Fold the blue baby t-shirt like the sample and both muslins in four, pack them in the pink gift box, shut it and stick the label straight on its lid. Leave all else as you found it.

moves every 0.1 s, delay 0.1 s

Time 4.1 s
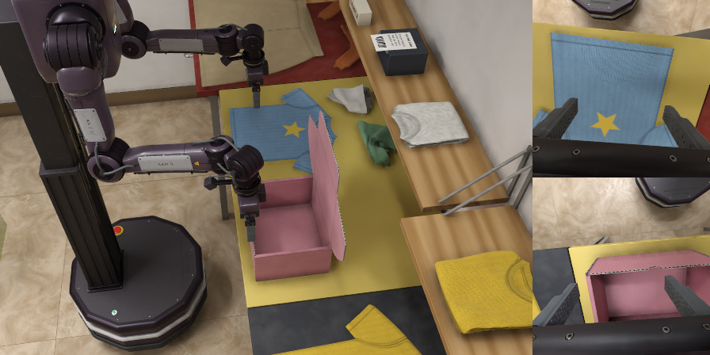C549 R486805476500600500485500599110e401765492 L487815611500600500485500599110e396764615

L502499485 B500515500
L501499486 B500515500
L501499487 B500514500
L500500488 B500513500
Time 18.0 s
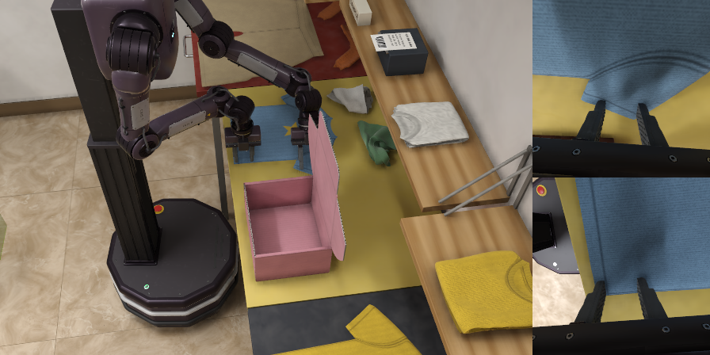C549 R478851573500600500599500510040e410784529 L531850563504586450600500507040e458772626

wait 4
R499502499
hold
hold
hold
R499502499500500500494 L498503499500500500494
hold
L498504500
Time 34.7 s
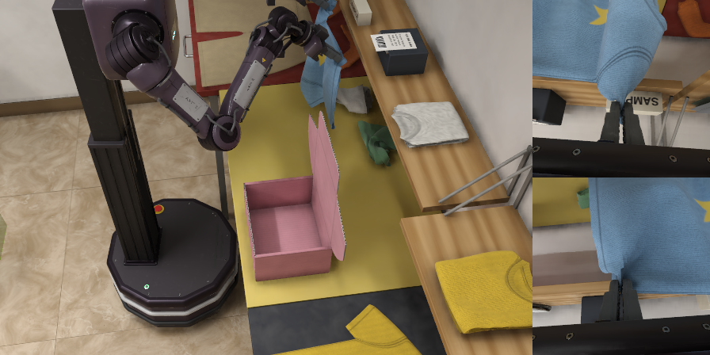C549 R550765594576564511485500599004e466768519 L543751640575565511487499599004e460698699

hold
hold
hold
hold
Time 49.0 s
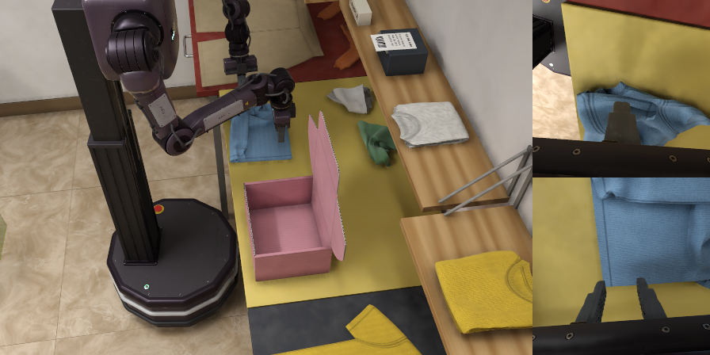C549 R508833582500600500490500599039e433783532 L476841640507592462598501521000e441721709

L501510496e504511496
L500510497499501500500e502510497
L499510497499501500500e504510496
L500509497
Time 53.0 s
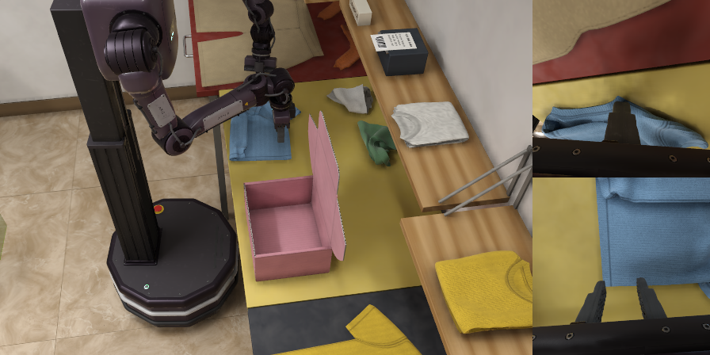C549 R508833582500600500490500599039e434783533 L489851654494590457599500487000e452727703

hold
L501497502504495500514
L501493503506491500510
L502488499505490500500
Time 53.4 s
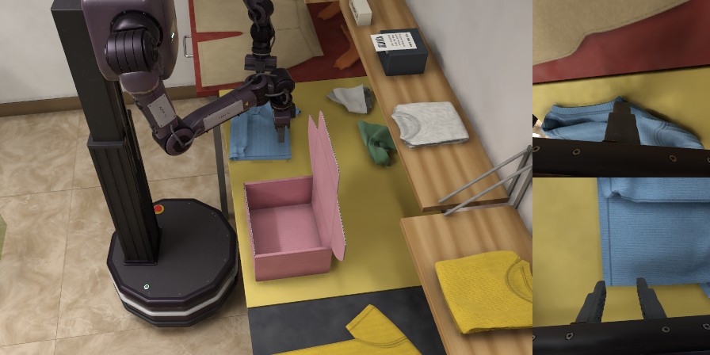C549 R508834582499600500490500599039e434783533 L490850655496591460600501492000e451726703

L501484498505489500515
R498499497 L503484496505489500500
L503487496505489501507
L505490496504487502500
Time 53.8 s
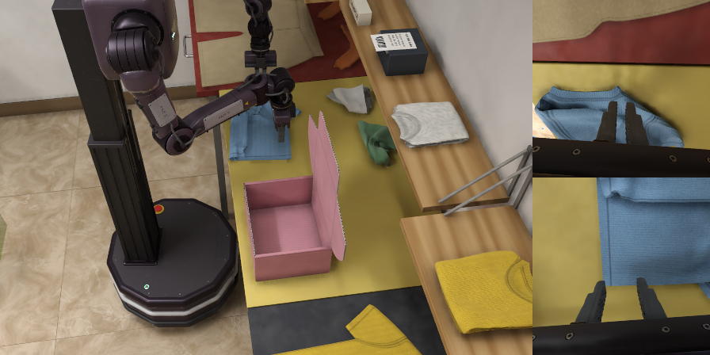C549 R508833582500600500490500599039e433783532 L491844655501594466600502509014e447723706

L505492496503485502500
L504493496503484503500
L505493496504484503504
L506493494504484503500
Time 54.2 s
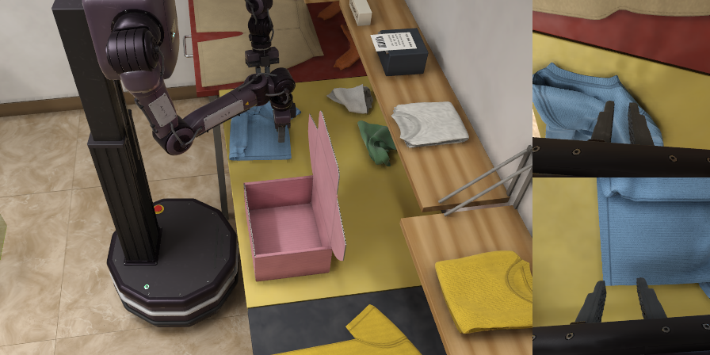C549 R508833582500600499490500599039e433783532 L494841654505596472595504531022e446723706

L506493493503484503500
L507494494503484503500
L507494493503484503505e511499495
L507494492503484503500
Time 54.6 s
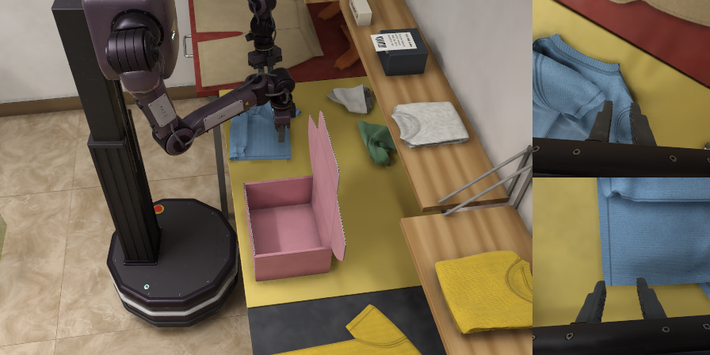C549 R508833582500600500490500599039e433783532 L497838651506597478584507554027e448723705

L508494492504484503500
L509494492504484503500
L509495491503484503504
L510496491503483503500
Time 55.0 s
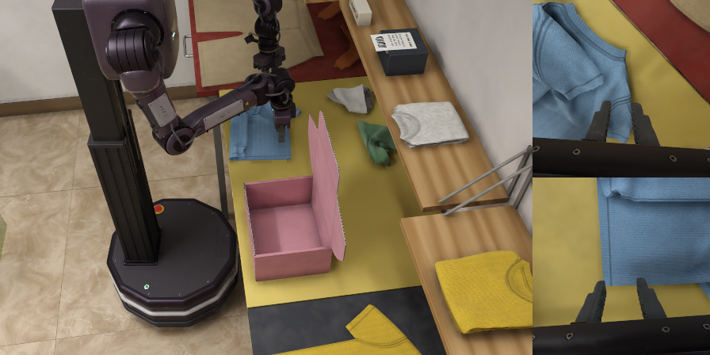C549 R508833582500600500490500599039e433783532 L501836648506599485568507573031e454724703

L510496491504483503503
L510496490504484503500
L511496489503484503500
L512496489503484503500
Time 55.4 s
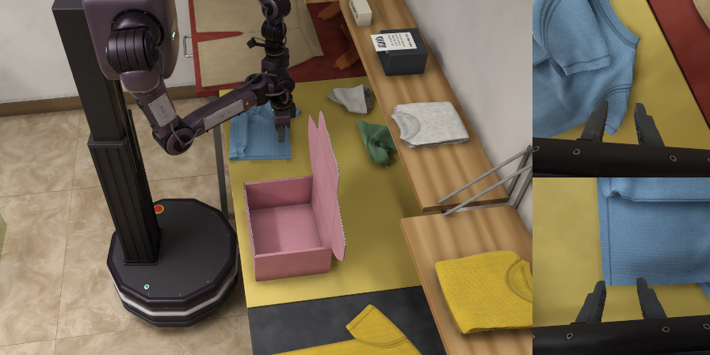C549 R508833582500600499490500599039e433783532 L506834644505600491547506588034e460726698

L511497488503484503504e520503483
L512498488504484503500
L513498488504484503500
L513498487503483503500
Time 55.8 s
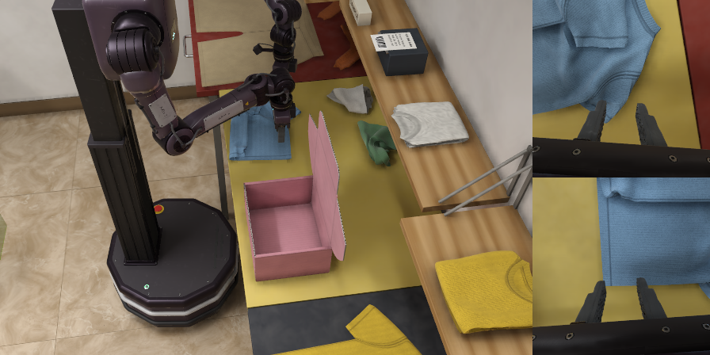C549 R508833582500600500490500599039e433783532 L512833639501600497524503597038e468727691

L511498488503485503500
L507498492502491502500
L502499497501497501503
hold
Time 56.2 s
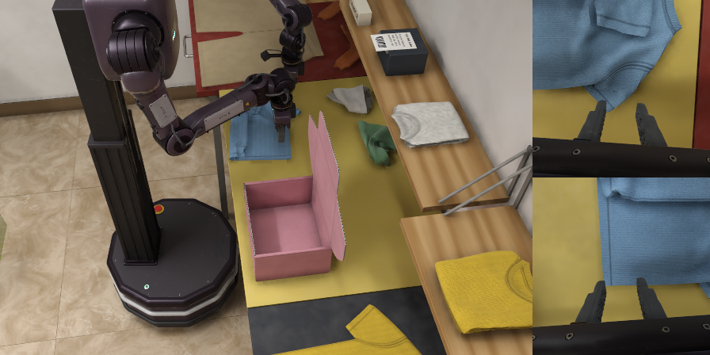C549 R508833582500600500490500599039e433783532 L516833635498600500506500600038e474729684

hold
L498499499500500499500
hold
hold
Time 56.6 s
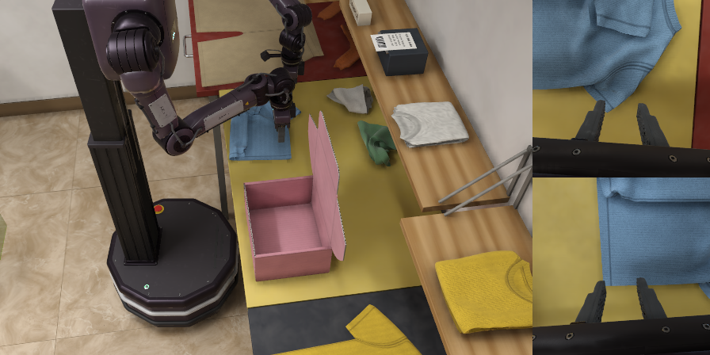C549 R508833582500600499490500599039e433783532 L516833635498600500506500600041e474729684

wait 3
L500499500
L500499501
hold
hold
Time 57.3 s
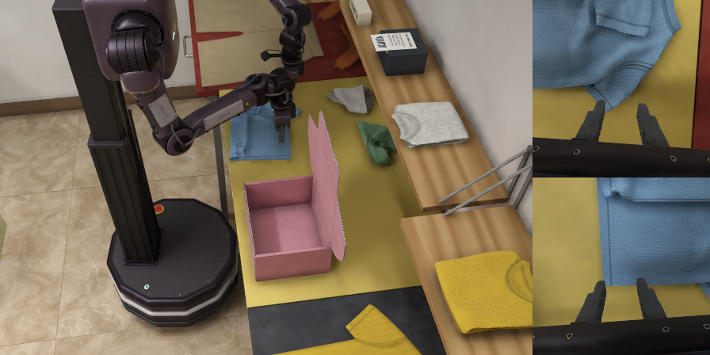C549 R508833582500600500490500599039e433783532 L516833636498600500506500600041e474729684

hold
R503508498500501500500 L500508494500501503497
R508516497500502501497 L500516489501501506500
R510518496500503502500 L500518487501502508500
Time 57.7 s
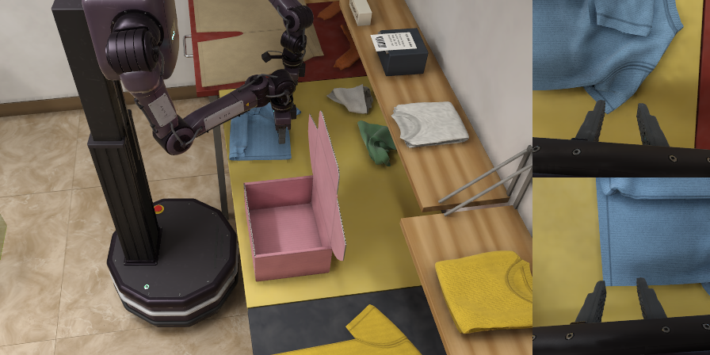C549 R509836582499600499491501600039e434783533 L516836635495600500506500600041e475730683

R509516497501503502500 L501516488501502508500
R507515497501502502500 L500514490501502507496
R504513498500502502500 L499512493501501506500
R502507498 L498507496500501504500
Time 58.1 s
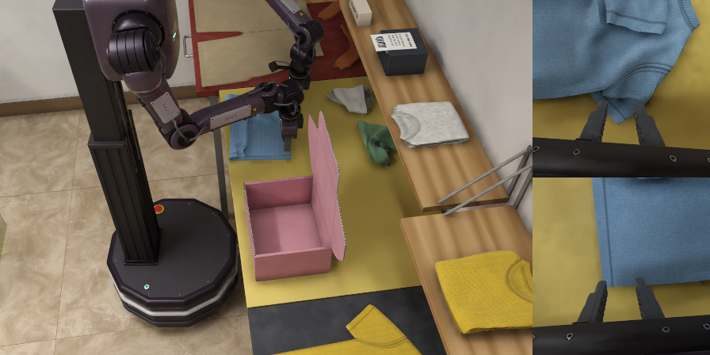C549 R513843581495600500495500600036e436782537 L517843630483599502509500600035e480735671

hold
hold
Re501500497
R500502499500501500497 L499502499501500501500
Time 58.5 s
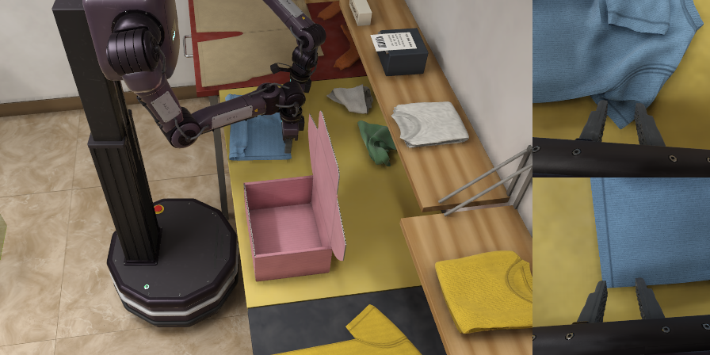C549 R514845581495600500495500600036e437782538 L517844629481598502510500600035e482737667

R500507498500502501500 L500506498501501504500
R501509499 L500509497500501505500
R500509499 L499508498500500503500
R499508499 L498508499
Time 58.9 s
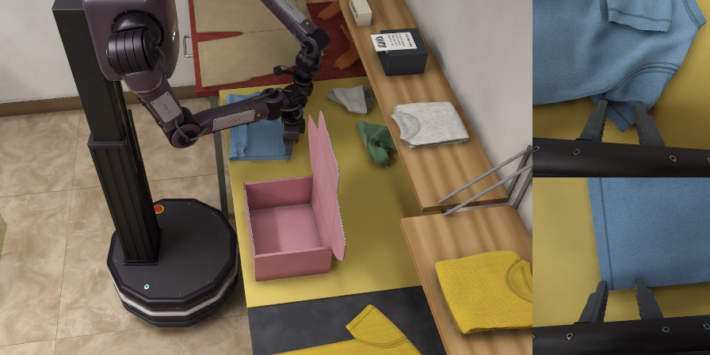C549 R514848581494600500497500600033e438782538 L517847629476597502511500599035e483738662

R498507499500500500500 L498507500500500501500
R499506500 L498505500500501501497
R499505499 L499504499
R499503499 L499503499501500500500
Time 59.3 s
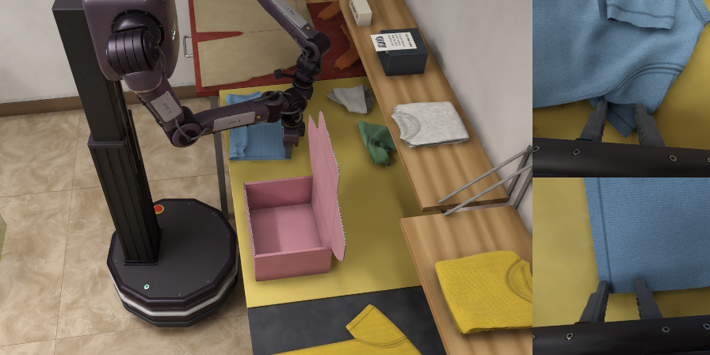C549 R514851581494600500497500600033e438781538 L517850629474597502511501599035e483740659

L499501499
hold
hold
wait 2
R499501499500500500496 L499501500
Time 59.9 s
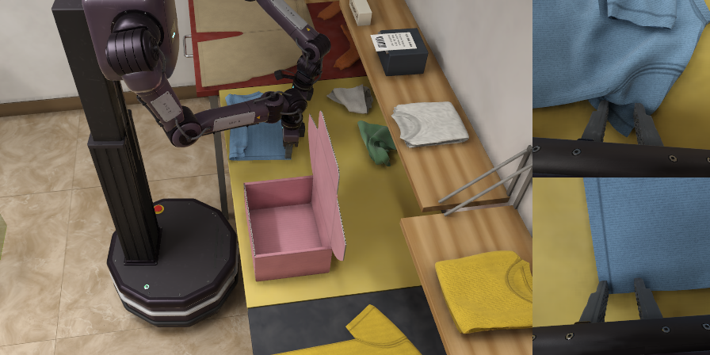C549 R514851581494600500497500600033e439781539 L517851629474597503511500599032e483741657

hold
L498502500
R499502499
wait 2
R499501499500500500495 L499502500500500500494
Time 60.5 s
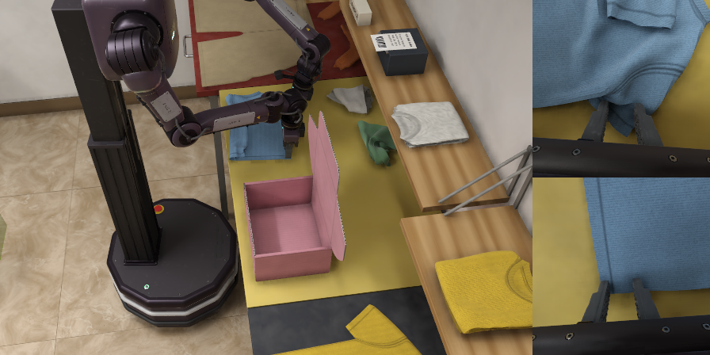C549 R514851581494600500497500600029e439781539 L517851629474597503511500599032e483741657

hold
R499502500500500501494 L498502501500500500490
R499502502 L499502502
R499502503500500500495 L499502503500500500493
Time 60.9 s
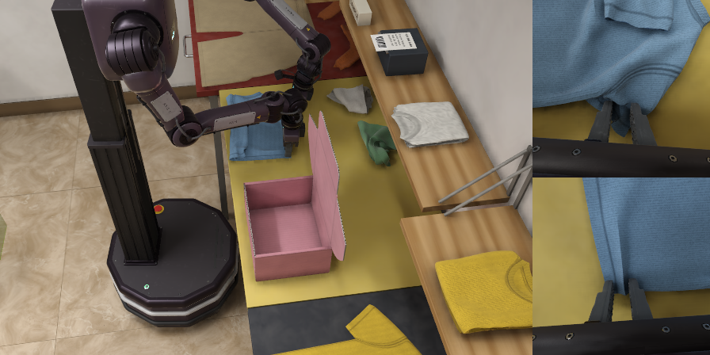C549 R514851581493600500497500600019e439781539 L517851629474597503511500599022e483741657

R499502503 L498502504
R499501503501500500496 L498502504501500500495
R499501503 L498502504
R498501503500500500496 L498502504500500500497
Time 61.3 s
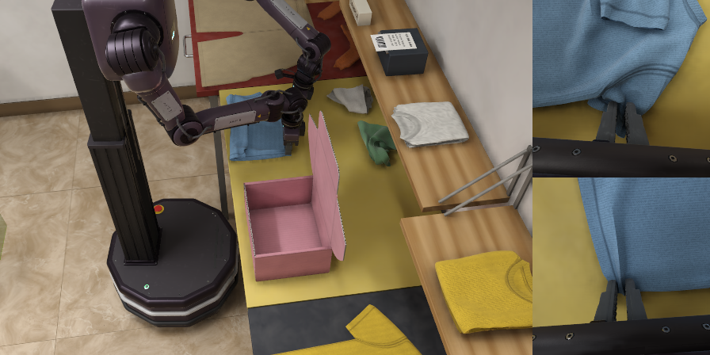C549 R514851582493600500497500600011e439781539 L517851630474597503511500599011e483741658

R498502503 L499502504
R499502503 L498502503501499500495
L498502502
L498502502
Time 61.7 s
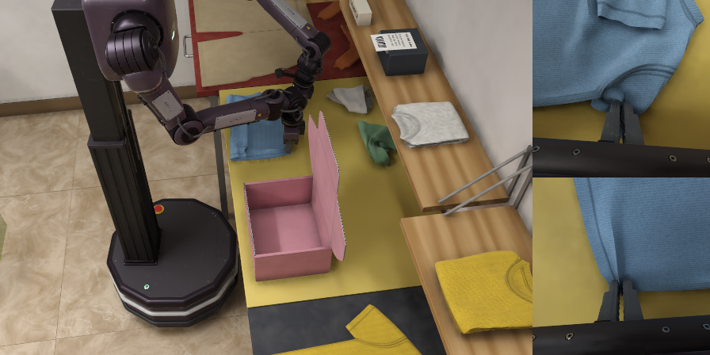C549 R514851584494600500497500600005e440781540 L518851631474597503511500599004e483741658

hold
R499501501 L498503501500500500500
L498502501
hold
hold
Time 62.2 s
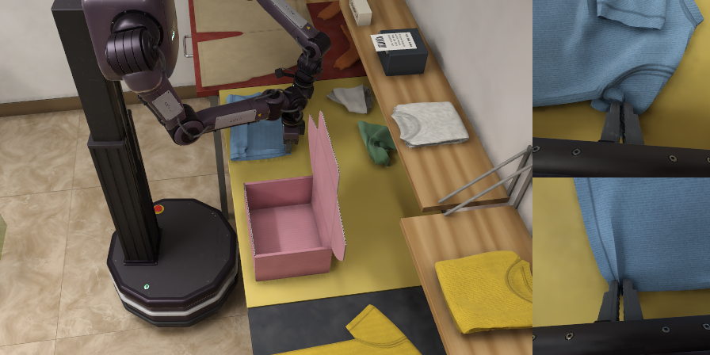C549 R514851584493600500497500600005e440781540 L518851631474597503511500599004e483741658

R499501501502500498500 L503502504501495499500
R498500501503499495500 L509501507501489498500
R498499499503498494500 L509500508500486497500
R498498499504499494500 L507499507500486497500
